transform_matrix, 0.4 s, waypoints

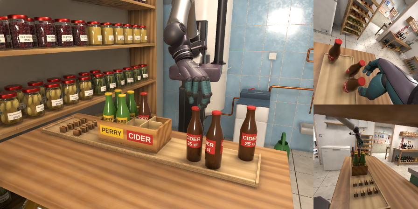R 689 147 213, 0 0 -100, 67 74 0, 41, tips 15 19 124, 24 75 125, 6 74 125, -10 40 66, -22 39 59. Camera 1387 251 410, -91 -31 -28, -32 95 0
matrix: -0.738 0.674 0.000 0.689 0.674 0.738 0.000 0.147 0.000 0.000 -1.000 0.213; gripper: 0.041; thumb: 0.015 0.019 0.124; index: 0.024 0.075 0.125; middle: 0.006 0.074 0.125; ring: -0.010 0.040 0.066; little: -0.022 0.039 0.059

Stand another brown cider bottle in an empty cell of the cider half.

matrix: -0.738 0.675 0.001 0.689 0.675 0.738 0.001 0.147 0.000 0.002 -1.000 0.203; gripper: 0.031; thumb: 0.015 0.024 0.124; index: 0.024 0.070 0.125; middle: 0.006 0.070 0.125; little: -0.021 0.039 0.059
